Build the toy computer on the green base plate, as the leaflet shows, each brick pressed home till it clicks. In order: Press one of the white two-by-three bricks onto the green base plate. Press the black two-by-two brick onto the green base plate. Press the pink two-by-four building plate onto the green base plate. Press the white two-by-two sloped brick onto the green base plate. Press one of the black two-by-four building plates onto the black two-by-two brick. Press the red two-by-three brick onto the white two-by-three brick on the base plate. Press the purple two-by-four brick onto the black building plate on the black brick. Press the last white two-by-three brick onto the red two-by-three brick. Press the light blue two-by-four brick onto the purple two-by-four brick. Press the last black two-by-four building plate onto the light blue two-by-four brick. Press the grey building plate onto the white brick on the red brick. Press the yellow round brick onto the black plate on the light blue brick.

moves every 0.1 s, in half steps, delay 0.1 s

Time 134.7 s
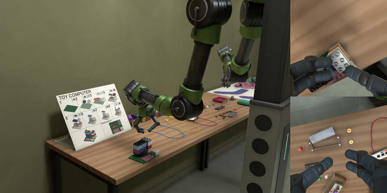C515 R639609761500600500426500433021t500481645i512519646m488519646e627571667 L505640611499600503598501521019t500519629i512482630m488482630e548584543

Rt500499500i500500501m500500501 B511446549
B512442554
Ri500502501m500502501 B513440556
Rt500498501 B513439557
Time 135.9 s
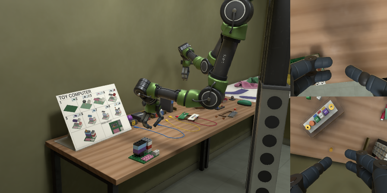C515 R576610819500600500459500409022t500480646i512519647m488519647e602572725 L512640628497600502581501558019t500519629i512482630m488482630e578584580

hold
hold
hold
hold
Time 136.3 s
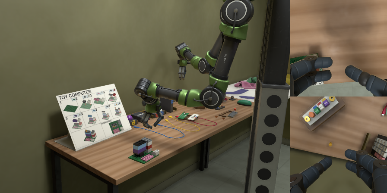C515 R574610820500600500460500408022t500480646i512519647m488519647e602572726 L512640627497600502580501559019t500519629i512482630m488482630e579584581

hold
hold
hold
hold
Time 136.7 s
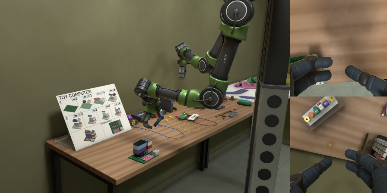C515 R574610820500600500460500408022t500480646i512519647m488519647e602571727 L512640628497600502580501559019t500519629i512482630m488482630e579584581

hold
hold
hold
hold
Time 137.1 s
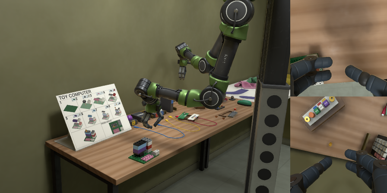C515 R574610820500600500460500408022t500480646i512519647m488519647e602571727 L512640628497600502580501559019t500519629i512482630m488482630e579584581

R499504513497500501500 L504490480502492501500
R498508527494502504500 L507480455504482502500
R496516548489504506500 L511466418507466505500
R492522562486504507500 L516456390508454507500
